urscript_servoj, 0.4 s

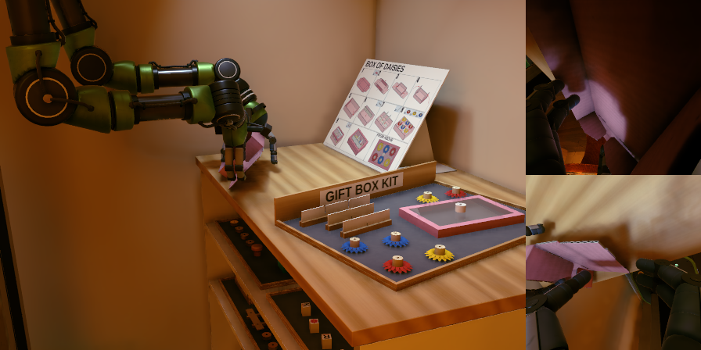R joints -8 -5 93 58 -61 105, 486 -34 58, 15 34 -93, -38 -84 -38, 60, tips 0 -39 138, 12 37 138, -12 38 138. L joints -3 9 81 29 -59 156, 552 116 39, -13 -24 -96, 91 -41 -2, 113, tips 0 66 145, 12 -73 143, -12 -56 147. Torso joints 720. Base. Camera 174 -1280 413, 27 92 -28, 96 -29 -3
servoj([-0.1459, -0.0835, 1.6283, 1.0203, -1.0604, 1.8374]) # right
rq_move(135) # right
set_thumb([0.000, -0.039, 0.138]) # right
set_index([0.012, 0.037, 0.138]) # right
set_middle([-0.012, 0.038, 0.138]) # right
servoj([-0.0519, 0.1499, 1.4087, 0.5129, -1.0213, 2.7236]) # left
rq_move(26) # left
set_thumb([0.000, 0.066, 0.145]) # left
set_index([0.012, -0.073, 0.143]) # left
set_middle([-0.012, -0.056, 0.147]) # left
set_torso([0.720])
set_base([0.000, 0.000, 0.0000])

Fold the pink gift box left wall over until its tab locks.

servoj([-0.1340, -0.0902, 1.5679, 1.0887, -1.0224, 1.7528]) # right
set_index([0.012, 0.038, 0.139]) # right
set_middle([-0.012, 0.038, 0.139]) # right
servoj([-0.0458, 0.1450, 1.3977, 0.5457, -1.0062, 2.6890]) # left
rq_move(59) # left
set_thumb([0.000, 0.057, 0.145]) # left
set_index([0.012, -0.065, 0.146]) # left
set_middle([-0.012, -0.048, 0.147]) # left
set_base([0.000, 0.000, 0.0003])
